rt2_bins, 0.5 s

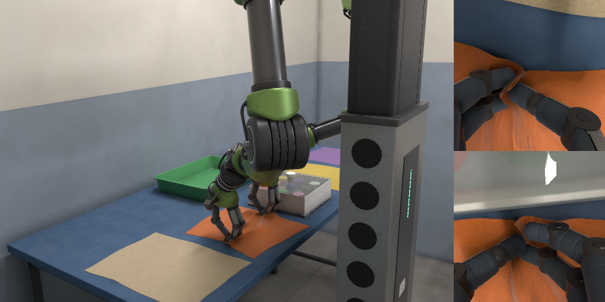R 264 -100 16, -1 0 -100, -100 0 1, 0, tips 0 -12 142, 12 4 142, -12 -3 145. L 272 98 16, -1 0 -100, 100 0 -1, 0, tips 0 -9 139, 12 -21 145, -12 -20 145. Base. Camera -414 993 555, 58 -77 -26, -81 -59 -3

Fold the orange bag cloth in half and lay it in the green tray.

0 128 128 136 128 128 128 197 128 103 136 128 151 134 128 158 136 128 127 136 128 128 128 194 128 164 138 128 113 132 128 112 132 128 128 128
